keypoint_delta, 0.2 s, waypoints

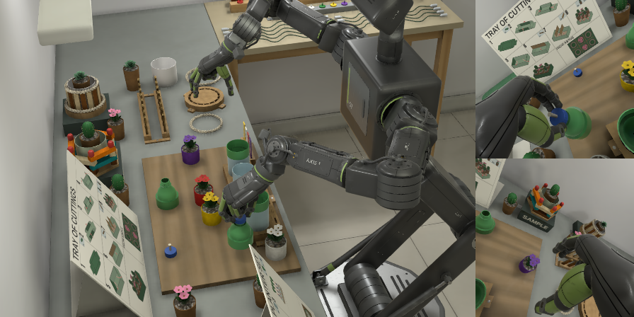R -110 1041 1758, 1 100 0, -100 1 5, 86, tips 15 -4 125, 24 98 126, 6 97 125, -10 40 66, -21 39 60. L -38 1126 1309, -1 100 7, 98 0 22, 23, tips 15 -27 124, 24 -64 124, 6 -66 125, -10 -43 56, -22 -42 51. Base. Camera 1301, -2 59 81, 100 4 0

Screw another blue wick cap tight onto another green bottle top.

R499500501500501499500501499t500500500i500500500m500500500r500500499l500500500 L499466502478493539514497529t501478493i498510497m500512495r500500500l501501501
